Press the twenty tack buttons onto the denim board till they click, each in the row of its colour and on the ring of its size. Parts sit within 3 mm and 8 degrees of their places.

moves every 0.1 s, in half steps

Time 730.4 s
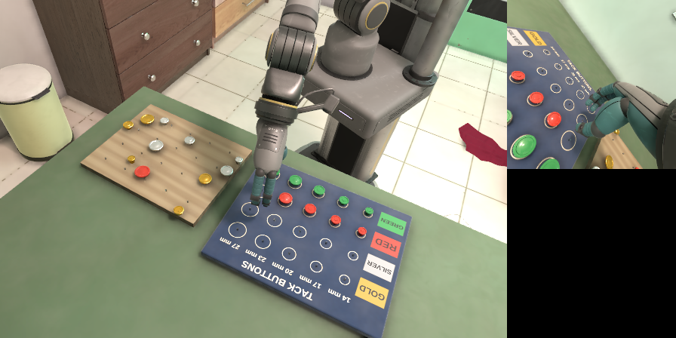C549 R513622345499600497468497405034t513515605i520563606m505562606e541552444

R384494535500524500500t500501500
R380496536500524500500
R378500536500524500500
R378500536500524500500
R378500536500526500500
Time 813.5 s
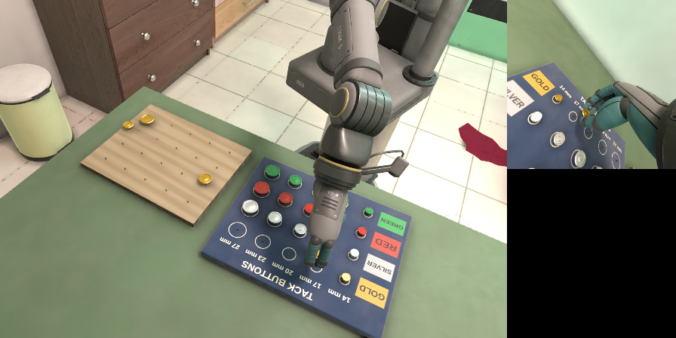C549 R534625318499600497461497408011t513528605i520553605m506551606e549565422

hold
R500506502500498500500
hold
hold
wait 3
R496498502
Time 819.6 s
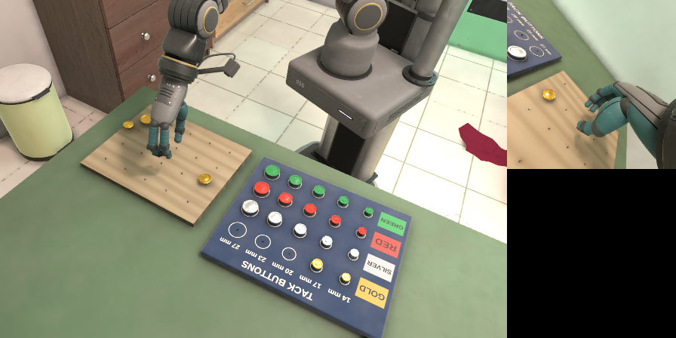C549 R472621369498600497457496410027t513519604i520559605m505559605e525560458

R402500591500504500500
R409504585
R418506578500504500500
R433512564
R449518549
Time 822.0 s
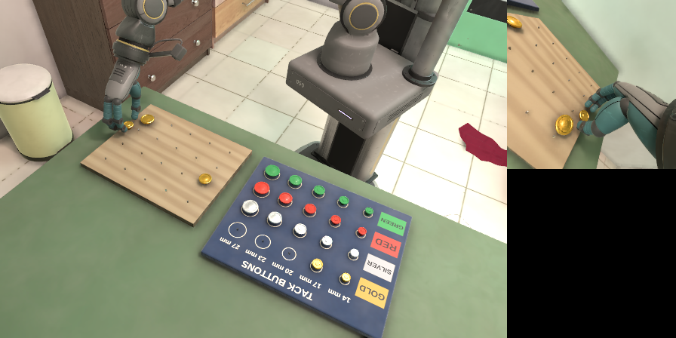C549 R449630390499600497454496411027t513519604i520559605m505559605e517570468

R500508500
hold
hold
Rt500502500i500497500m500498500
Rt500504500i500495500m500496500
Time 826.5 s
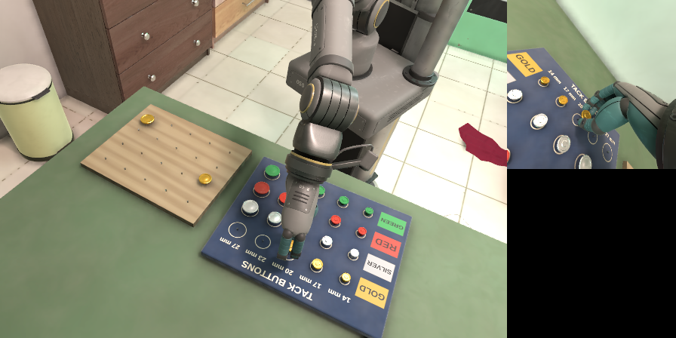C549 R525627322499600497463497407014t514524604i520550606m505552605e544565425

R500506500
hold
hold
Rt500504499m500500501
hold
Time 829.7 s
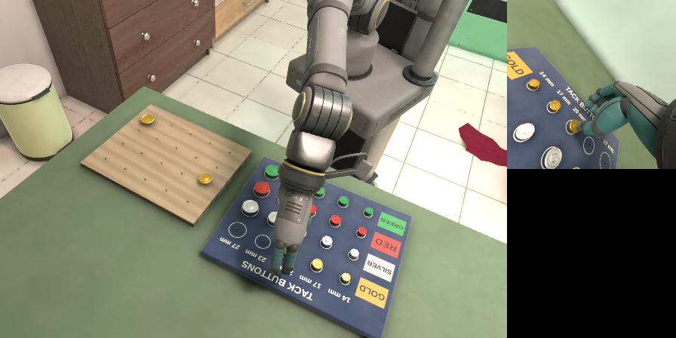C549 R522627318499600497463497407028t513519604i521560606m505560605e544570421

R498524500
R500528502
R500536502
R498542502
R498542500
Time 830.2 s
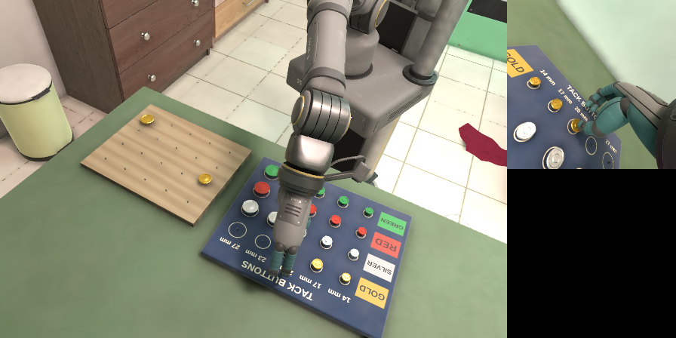C549 R522628318499600496463496407027t512520603i520560605m505560605e544571420

hold
R496540498t501497502
hold
hold
R496514496t501496502
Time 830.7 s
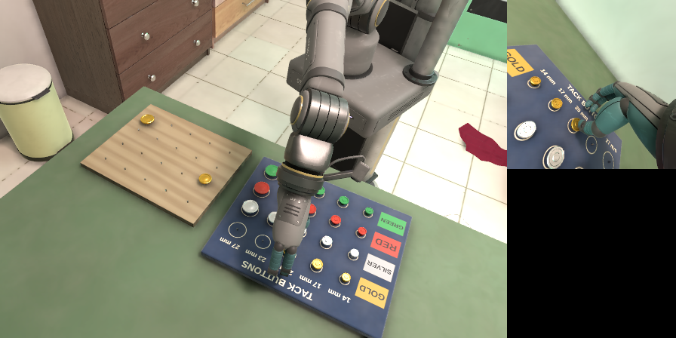C549 R522629318500600497463497407026t513521603i520560605m505560605e543572420

R496490496t500495502i500501500m500501500
R496474498t500494502
R493464505
R481460524496502502500t500499500
R466468543498504502500t500501499e480464538
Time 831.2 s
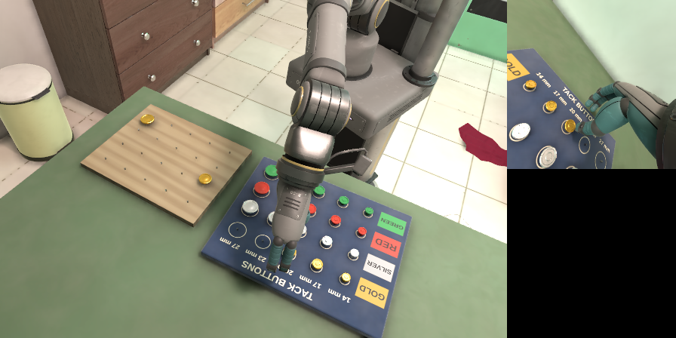C549 R521624319499600497462497407032t513516605i520560605m505561605e544569422

R447476565498510500500t500502499
R434484580500512500500
R427492591500516500500
R422496597500516500500
R422500599500516500500
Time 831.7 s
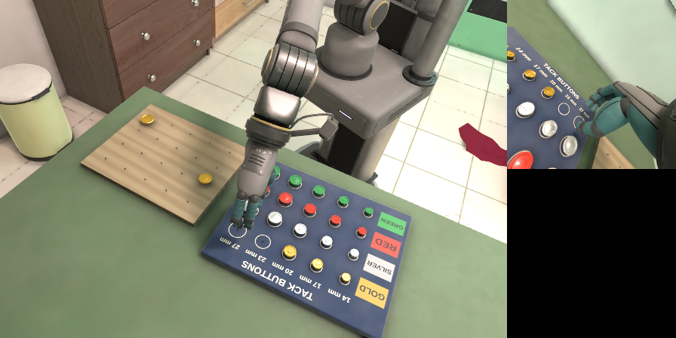C549 R508621335498600496454496411030t513518604i520561605m505561605e539559435

R422500597502516500500
R427504589502516498500
R434506580502516498500
R445512567500514500500
R459518552500514500500
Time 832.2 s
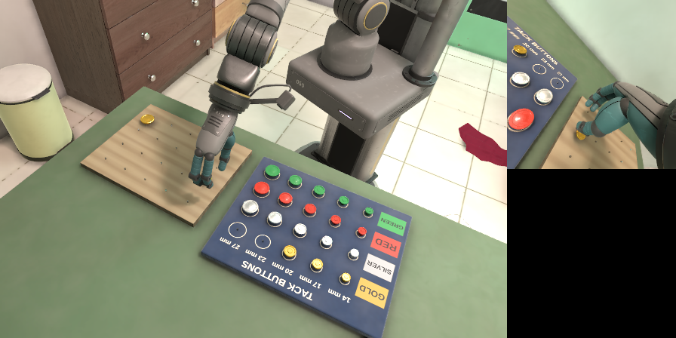C549 R492622353498600497444496417030t513518604i520561605m505561605e538553446

R475522534500510500500
R486520519
R493514507
hold
hold
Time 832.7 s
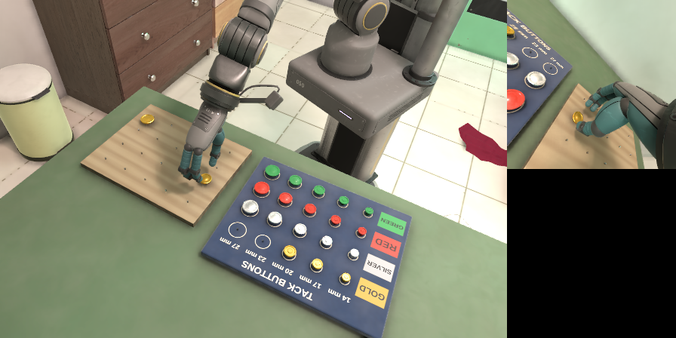C549 R489626358498600497441496420030t513518604i520561605m505561605e538553447

hold
hold
R500508500500502500500
R500518500
R500524500
R500524502
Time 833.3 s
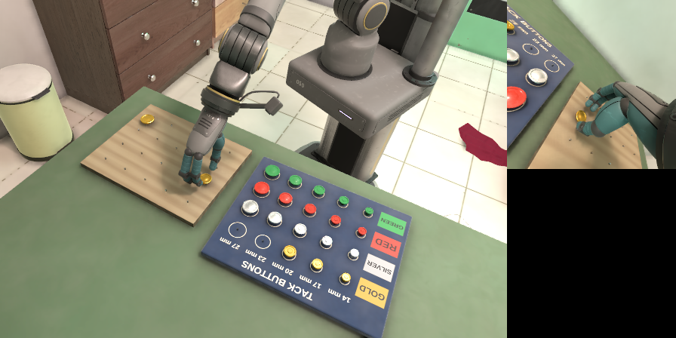C549 R489628358498600497440496420030t513518604i520561605m505561605e538553446

R500520502
R500514502
R498508500
hold
hold
Rt499502500i500498500m500498500
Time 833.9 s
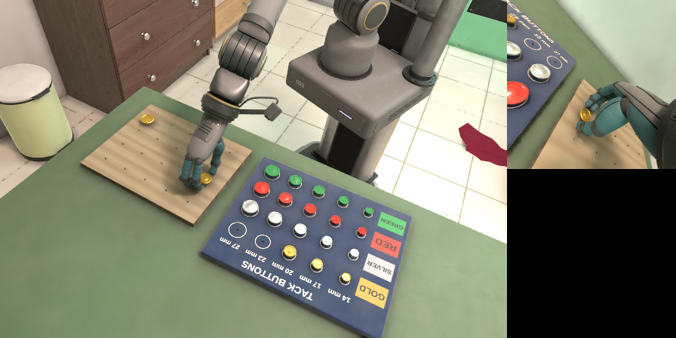C549 R489631358498600497440496420030t513518604i520560605m505561605e537554445

Rt499505500i500496500m500496500
Rm500496500
Rt500504500i500496500m500496500
Rt500504500i500496500m500496500
Rt500504500i500496500m500496500
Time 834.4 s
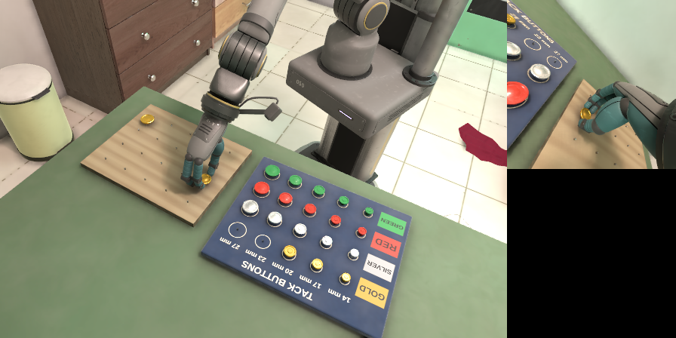C549 R489631358498600497440496420019t512523605i520555605m505555605e537554445

Rt500499500i500501500m500495500
Rt500502500i500499500m500499500
Rt501505498i500498499
Rt501506498
Rm500498499
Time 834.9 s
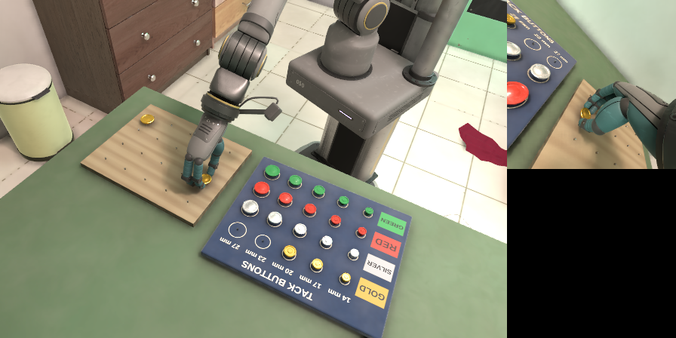C549 R489631358498600497440496420018t513524604i520555605m505554606e537554445

Rt500504500i500497500
Rt500504500
hold
hold
hold
R500492502
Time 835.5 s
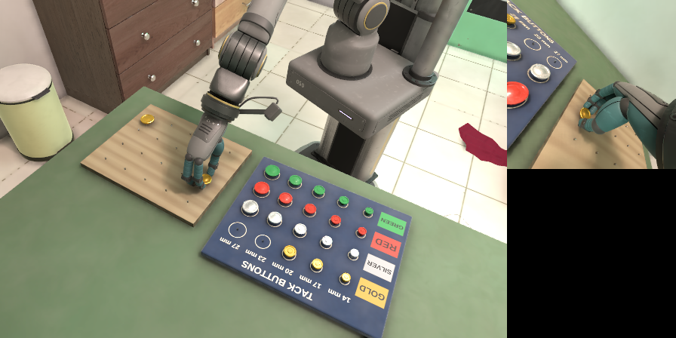C549 R489631358498600497440496420018t513524605i520555606m506554605e537554445

R502482500
R507464495500498500500
R514452483500496500500
R532452459500492500500e503500494
R553460435500490500500
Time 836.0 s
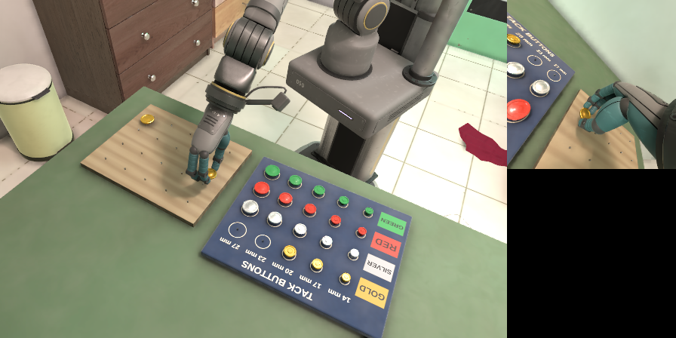C549 R493623354498600497442496418018t512524605i520555606m506554605e538553446

R571476413500488500500
R582490402500488500500
R582500402500488500500
R575508409500488500500
R560518428498490500500
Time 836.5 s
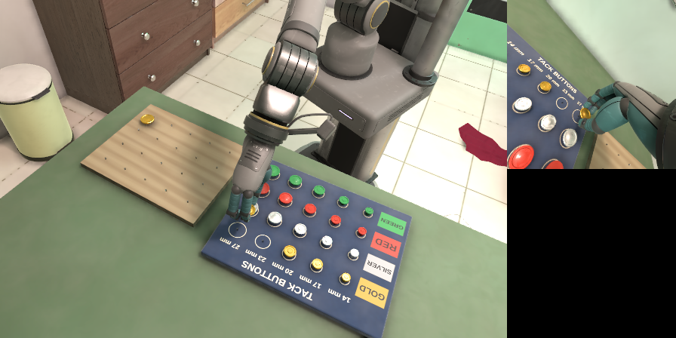C549 R509622334498600498450497414018t512524605i520555606m506554605e541558434

R546524444498490500500
R527528467
R514524483500494500500
R505516494
hold
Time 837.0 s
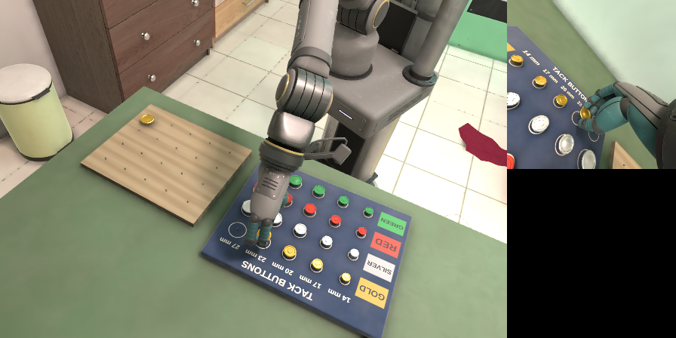C549 R514627327498600497454497411018t512524605i520555606m506554605e542563428

hold
hold
R498504502
R500510504
R500514504
R500514502
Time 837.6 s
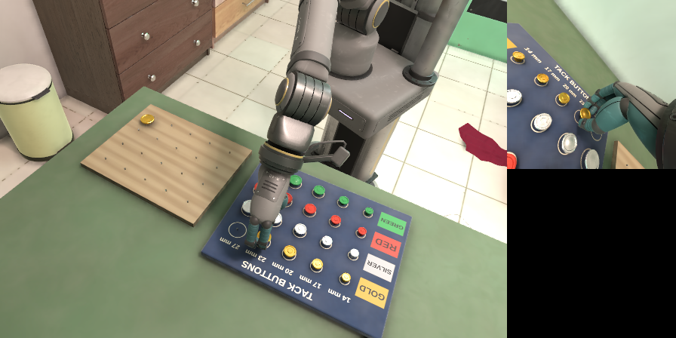C549 R514629328498600497454497411018t512524605i520555606m506554605e542563428

R498510502t501505499i499497499
R498508500
hold
hold
R500500502
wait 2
Rt501504499i500498499m500499499
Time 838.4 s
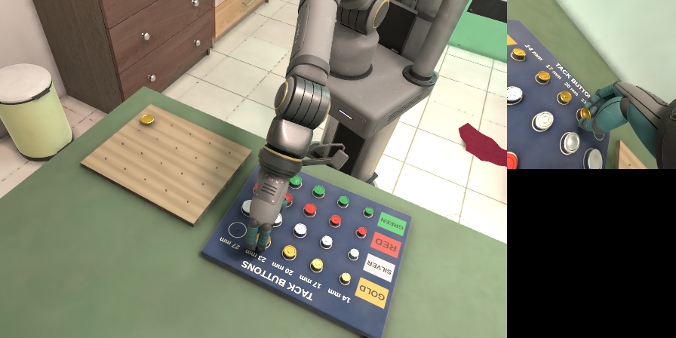C549 R514630328498600497454497411018t513524605i520555605m506554605e542564427

R500496502t500501500i500499500m500499500
R500492500t500499500i500501500m500501500
R498488500t500498500i500501500m500501500
R498482500t500498500i500502500m500502500
R494480497t500498500i500503500m500503500
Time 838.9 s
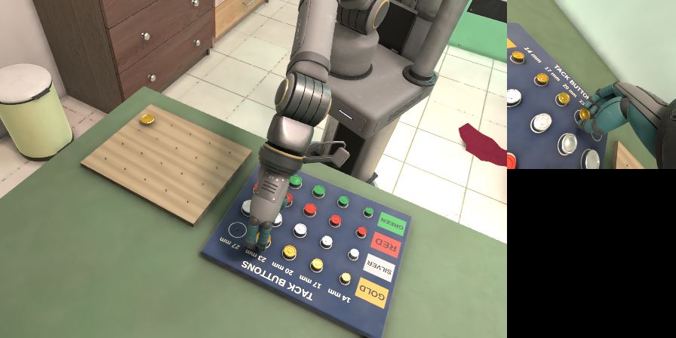C549 R514628327498600497454497411022t512522605i520557605m506555605e542563428

R491482489t500496500i500504500m500504500
R486490480t500497500i500502500m500504500
R484498476i500501500
R484504478
R489510487
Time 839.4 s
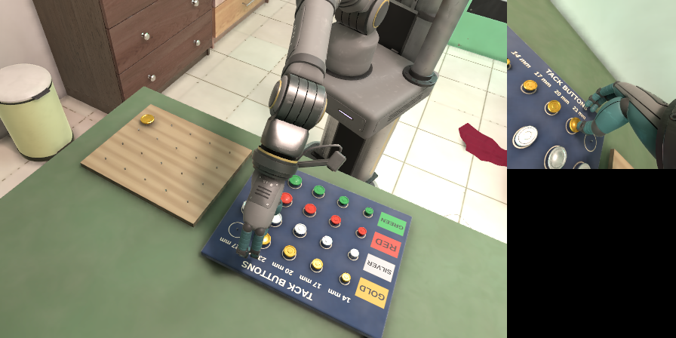C549 R512627323498600497454497411028t512519605i520559605m506560605e541567425

R493516493
R498522500
R500530502t500501500
R500538502
R498544500t501501500
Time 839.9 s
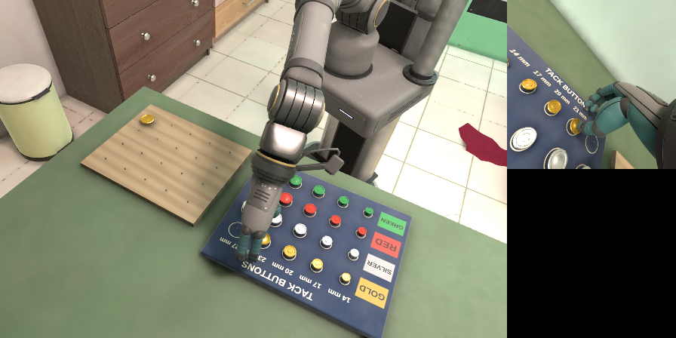C549 R511628323498600496454496411028t511519604i520559605m506560605e541569424

hold
R496542500
Rt502500501
hold
Rt502499501
R498536498
R498514496t502499502
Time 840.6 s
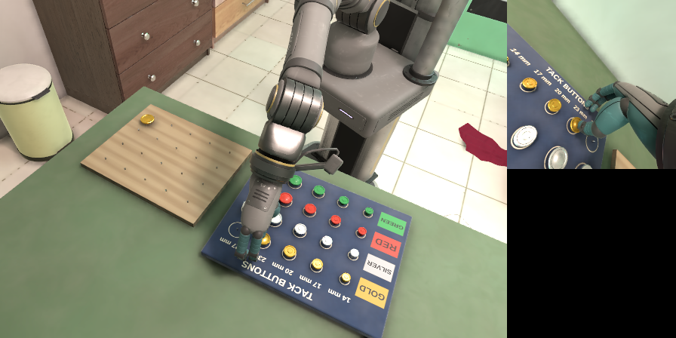C549 R511629324499600497454497411027t512520603i520559605m506560605e541570423

R496490496t502495502i500503500m500503500
R496476500
R493466507t502494501
R481460526498504502500t500498500e491474527
R465466547498510500500t499500499
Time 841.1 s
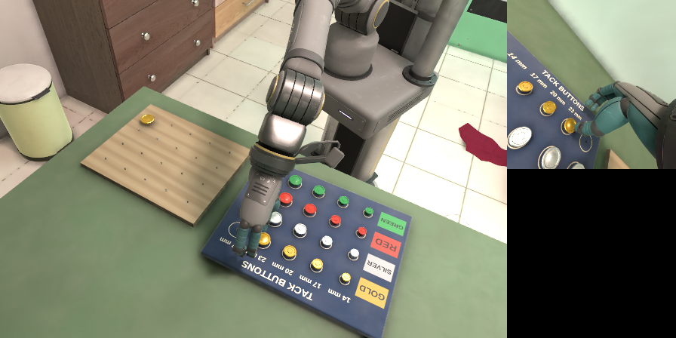C549 R510624324498600497453497412035t514515605i520562605m506563605e541567425

R445476571498516500500
R433484590498520500500
R426494601500524500500
R421498607502524500500
R421500607502526500500
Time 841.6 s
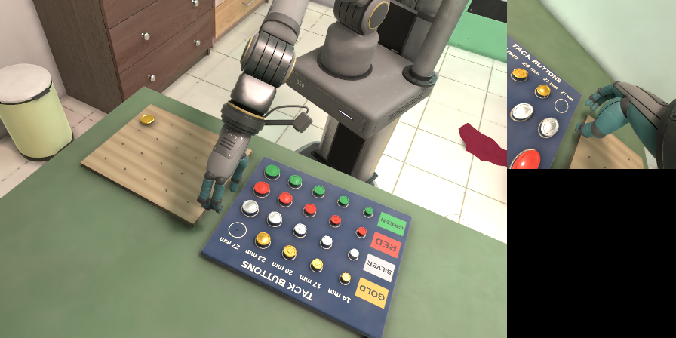C549 R497621342498600497441496419034t513516604i520562605m506563605e539557438

R421500607500526500500
R421500607500526500500
R421500609500526500500
R421500607502524500500
R421500607500524498500
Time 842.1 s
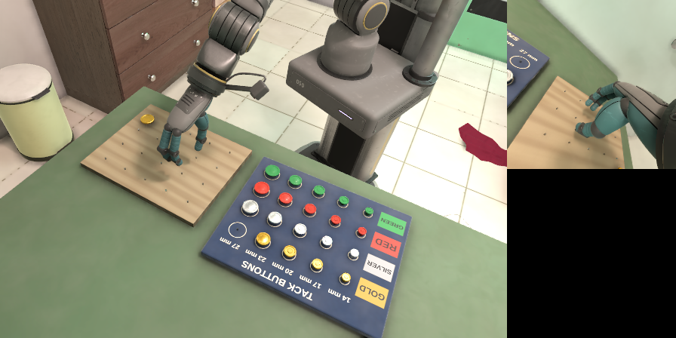C549 R480621365497600497427496432034t513516604i520562605m506563605e539551449

R421500607500524498500e492490543
R421500605500526500500e490494541
R426502599502526500500e493496533
R433506590502526500500
R446512573502522500500
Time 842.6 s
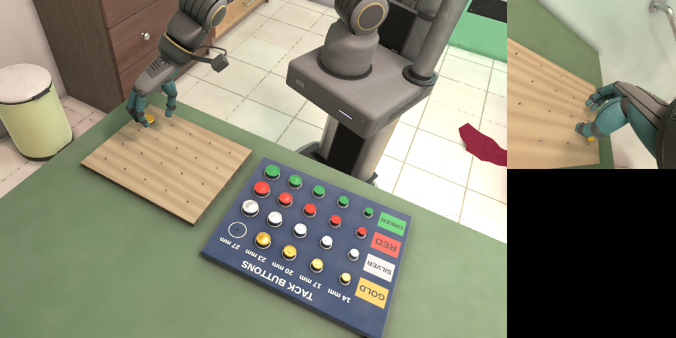C549 R463621387497600498415497447034t513516604i520562605m506563605e538549457

R458518558500518500500
R472522537500514500500
R484522520500510500500
hold
hold
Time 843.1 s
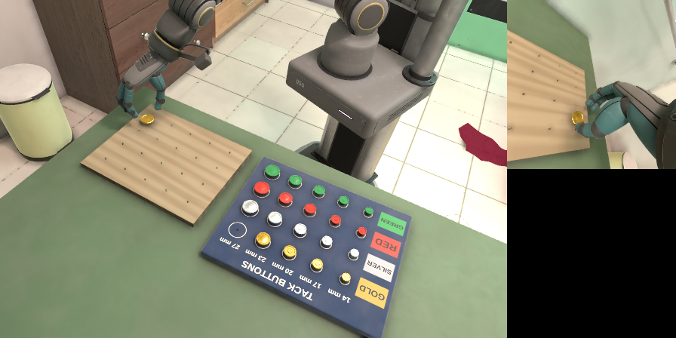C549 R457626395497600498410497456034t513516604i520562605m506563605e536550457

hold
R500500500
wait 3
R500500500
hold
hold
R500510500
R502518500
R502526500
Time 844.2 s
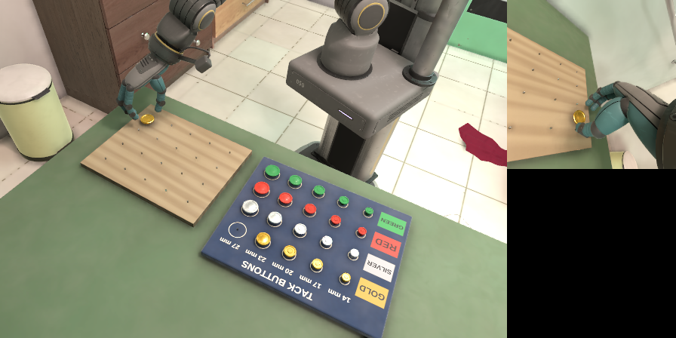C549 R458627395497600498410497456034t513516604i520562605m506563605e536550457

R500524500
R500520500
R500514500
R500508500
hold
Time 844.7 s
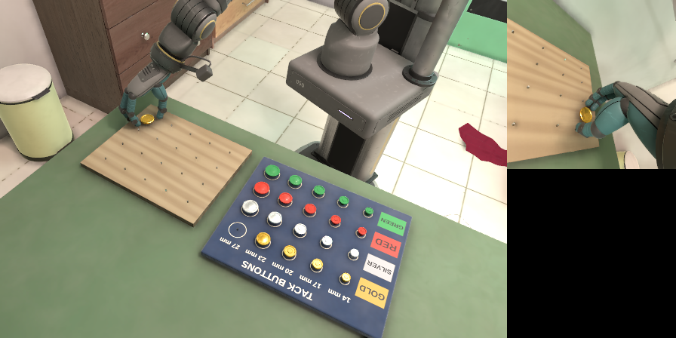C549 R458631395497600498410497456034t513516604i520562605m506563605e536551455

hold
Rt499502500i500497500m500497500
Rt499505500i500495500m500495500
Ri500495500m500495500
Rt500504500i500495500m500495500
Rt500504500i500495500m500495500
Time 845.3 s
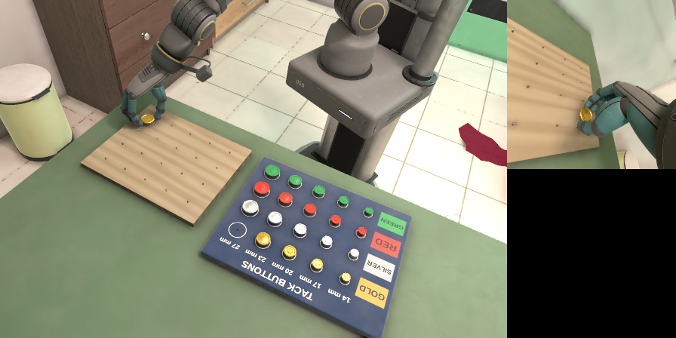C549 R458631395497600498410497456025t513520604i520557605m506557605e535551455

Rt500504500i500495500m500495500
Rt500502500i500499500m500499500
Rt501504499i499499499m500499499
hold
Rt501506499i499496499m500497499
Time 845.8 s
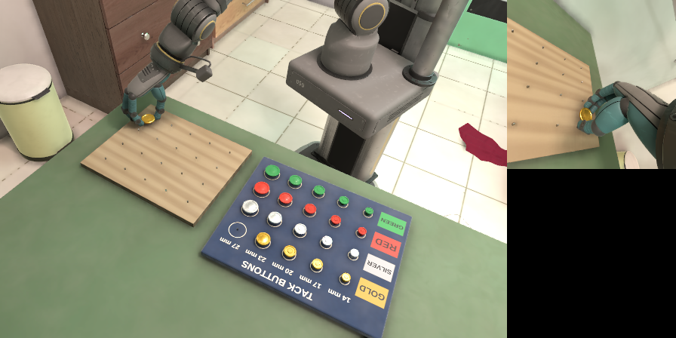C549 R458631395497600498410497456023t513520604i520555605m506556605e535551455

Rt500506499
hold
hold
R500492500
R500484500
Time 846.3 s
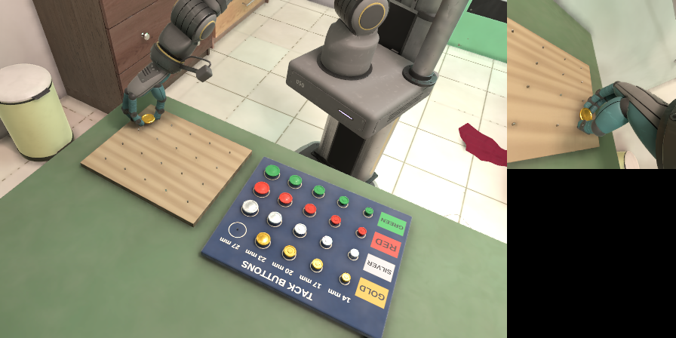C549 R458631395497600498410497456022t512521604i520555605m506555605e536551455

R503468494500496500500
R509456487500492500500
R526452464500486500500
R544456442500482500500
R561472418500478500500
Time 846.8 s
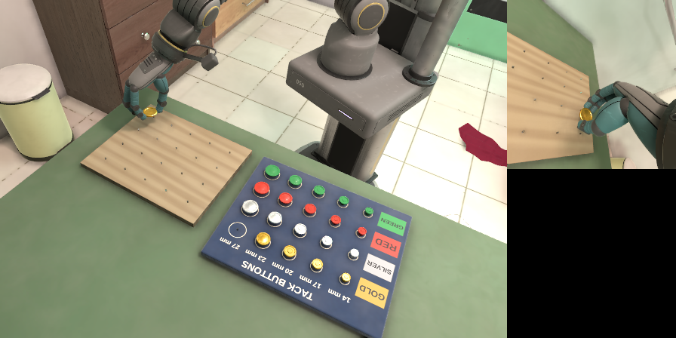C549 R461623390497600498414496450022t512521604i520555605m506555605e538549456

R570484407500478500500
R572494401500478500500
R574498399500478500500
R575500397500476500500e497514466
R575500397498476500500
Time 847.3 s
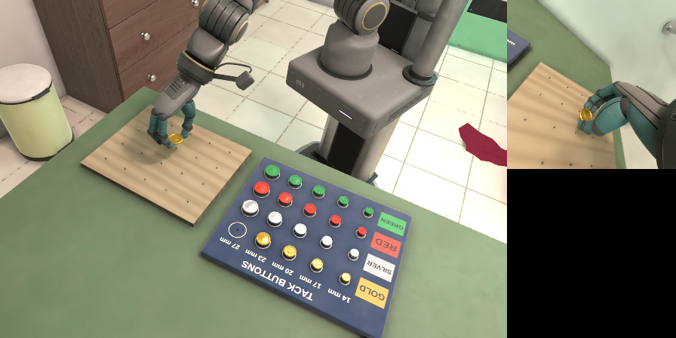C549 R477621369497600498423497436022t512521604i520555605m506555605e540550449

R574500399498476500500
R574500399498476500500
R574500399500476500500
R574500401500478500500
R570506407500478500500
